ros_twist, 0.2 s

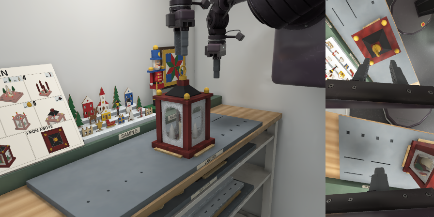R 448 -218 240, 0 0 -100, -27 96 0, 0. L 444 18 345, 0 1 -100, -84 54 0, 44. Base. Camera -83 719 391, 64 -73 -26, -76 -65 -3

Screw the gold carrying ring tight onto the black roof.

right_twist: {linear: {x: 0.002, y: 0.001, z: -0.001}, angular: {x: 0.00, y: 0.00, z: 0.00}}
right_gripper: {position: 0.000}
left_twist: {linear: {x: -0.032, y: 0.212, z: 0.005}, angular: {x: 0.00, y: 0.00, z: 0.00}}
left_gripper: {position: 0.044}
cmd_vel: {linear: {x: 0.000, y: 0.000}, angular: {z: 0.00}}
